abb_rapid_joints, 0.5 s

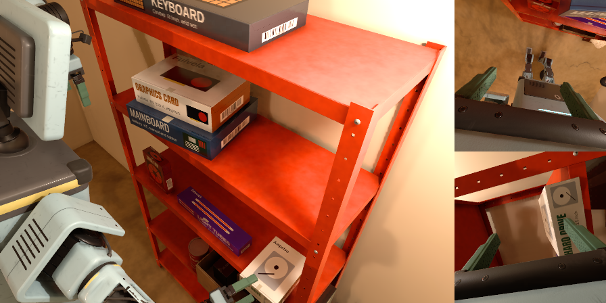R joints 47 83 -104 120 -63 -83 -130, 342 -473 914, 96 -27 -4, -4 2 -100, 110. L joints 157 38 -91 113 -38 101 -100, 258 144 1337, 0 0 -100, 0 -100 0, 110. Torso joints 493. Camera -6 -733 1822, 53 53 -66, 70 -71 -1
T_ROB_R: MoveAbsJ [46.8,82.6,-103.8,119.8,-63.0,-83.5,-129.9], vmax, fine, tool0;
T_ROB_R: g_MoveTo 110.0;
T_ROB_L: MoveAbsJ [157.5,38.0,-91.3,113.3,-37.6,101.1,-99.8], vmax, fine, tool0;
T_ROB_L: g_MoveTo 110.0;
Set_torso [493.5];

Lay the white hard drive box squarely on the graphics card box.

T_ROB_R: MoveAbsJ [46.2,69.2,-109.1,102.7,-64.1,-89.3,-123.0], vmax, fine, tool0;
T_ROB_L: MoveAbsJ [157.3,38.0,-91.4,113.3,-37.7,101.0,-99.8], vmax, fine, tool0;
